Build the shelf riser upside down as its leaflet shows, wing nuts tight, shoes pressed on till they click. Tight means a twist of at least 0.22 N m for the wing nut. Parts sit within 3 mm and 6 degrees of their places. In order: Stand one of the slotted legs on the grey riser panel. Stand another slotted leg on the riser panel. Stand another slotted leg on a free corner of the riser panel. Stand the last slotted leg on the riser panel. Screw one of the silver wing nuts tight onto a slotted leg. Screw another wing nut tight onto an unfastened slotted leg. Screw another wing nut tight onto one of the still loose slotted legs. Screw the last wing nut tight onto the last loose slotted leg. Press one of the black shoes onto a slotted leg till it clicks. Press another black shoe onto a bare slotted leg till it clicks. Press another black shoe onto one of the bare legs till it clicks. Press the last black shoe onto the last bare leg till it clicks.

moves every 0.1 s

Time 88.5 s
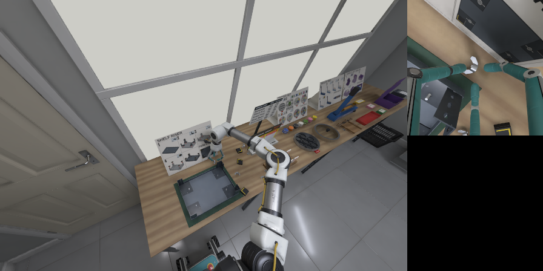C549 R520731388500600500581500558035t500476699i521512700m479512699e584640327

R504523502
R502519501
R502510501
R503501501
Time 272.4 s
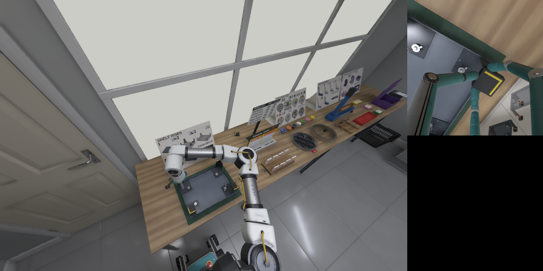C549 R462720334499600508454493589027t500502697i525516698m476514699e551650339

R500511499t500514494
R500511499
Rt500520490i468480489m533481488
hold
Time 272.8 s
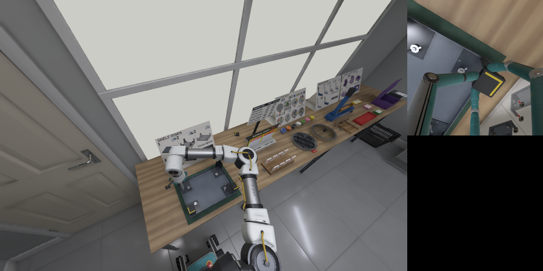C549 R462721334498600508454492589027t500503696i525515697m475513698e551651340

hold
hold
R499504500
R499501500
R499498501e500496500
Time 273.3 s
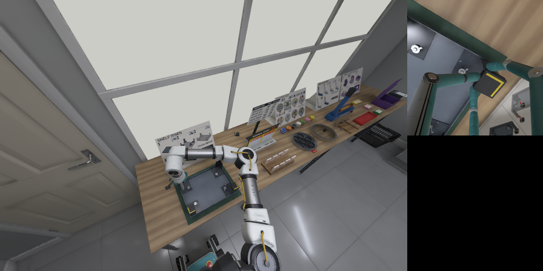C549 R462721334499600508454493589027t500504695i525514698m475511698e551651339

R499496500
R499496500
hold
hold
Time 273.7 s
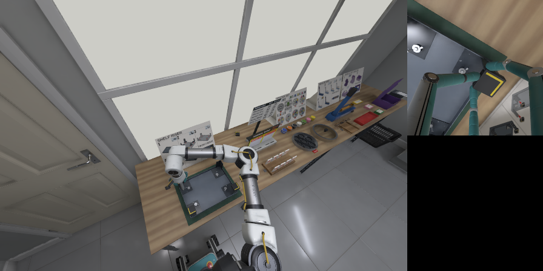C549 R463719332499600507454493589027t500504696i525513698m475511699e552649338

R499499500500500500500t500509496i483491495m517492495
R499500500t500501500i499500500m500500501
R499501500t500499500i501500500m499500500
R499498499t500499500i501501500m499501500
